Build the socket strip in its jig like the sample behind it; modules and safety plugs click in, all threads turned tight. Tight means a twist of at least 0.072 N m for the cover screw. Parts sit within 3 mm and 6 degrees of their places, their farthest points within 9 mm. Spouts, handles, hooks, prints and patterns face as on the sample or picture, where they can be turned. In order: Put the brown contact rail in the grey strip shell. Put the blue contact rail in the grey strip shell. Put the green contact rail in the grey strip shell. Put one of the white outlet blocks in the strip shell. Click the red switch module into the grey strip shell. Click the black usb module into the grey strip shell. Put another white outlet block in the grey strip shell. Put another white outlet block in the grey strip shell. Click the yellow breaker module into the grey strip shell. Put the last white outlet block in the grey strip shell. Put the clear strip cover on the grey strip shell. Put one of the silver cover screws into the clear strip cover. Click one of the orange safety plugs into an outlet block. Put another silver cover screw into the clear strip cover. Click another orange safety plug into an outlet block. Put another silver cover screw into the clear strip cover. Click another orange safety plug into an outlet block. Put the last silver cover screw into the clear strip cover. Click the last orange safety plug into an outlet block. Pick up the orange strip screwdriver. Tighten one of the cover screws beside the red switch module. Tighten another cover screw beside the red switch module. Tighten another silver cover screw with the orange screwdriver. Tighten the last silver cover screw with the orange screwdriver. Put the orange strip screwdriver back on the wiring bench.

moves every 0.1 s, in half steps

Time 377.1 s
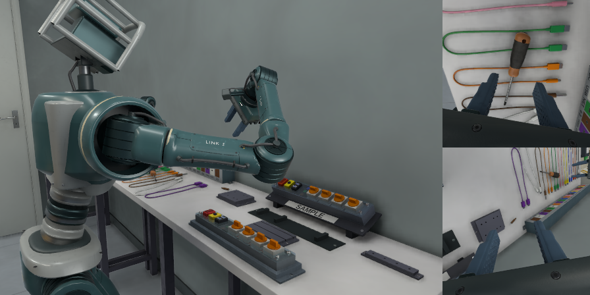C511 R509537527459570558459429557050e528542434 L411579657500600499594500533050e365525599

hold
hold
hold
hold
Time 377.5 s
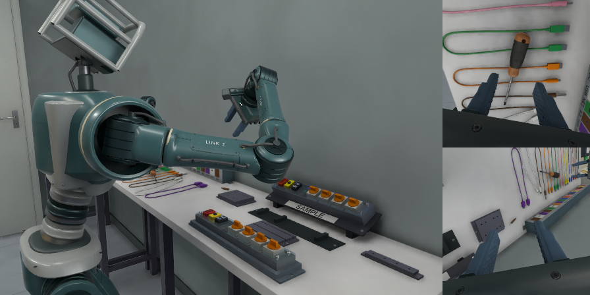C511 R509537527459570558459429557050e528542434 L412579657500600499594500533050e365525599

hold
hold
hold
hold
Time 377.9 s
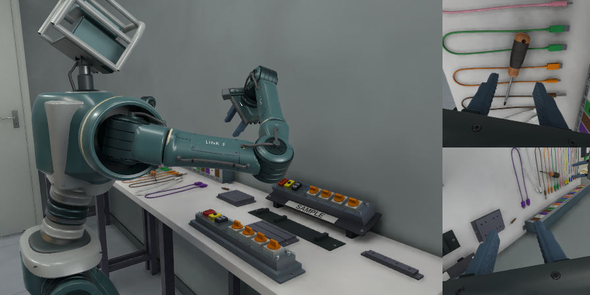C511 R509537527459570558459429557050e528542434 L412579657500600499594500533050e365525599

done
